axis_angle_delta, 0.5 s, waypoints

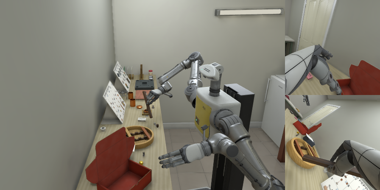R 376 -443 177, 67 17 -72, 52 58 63, 7, tips 16 34 134, 17 65 136, 7 48 68, -11 46 61. L 479 432 309, 70 -51 -50, -69 -67 -28, 104, tips 9 10 133, 25 -112 135, 6 -113 135, -11 -113 131. Base. Camera 752 1268 948, -18 -91 -37, -98 20 -2

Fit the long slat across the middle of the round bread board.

right position: 10.4 15.3 -4.1; rotation: 0.31 0.91 -0.29 32.9; gripper: 0.0; thumb: 0.1 1.4 -0.4; index: 0.2 -1.4 -0.4; middle: 0.0 0.0 0.0; ring: 0.0 -0.1 0.1
left position: 0.1 0.0 0.0; rotation: -0.32 -0.75 -0.58 0.1
base: 0.0 0.0 0.0
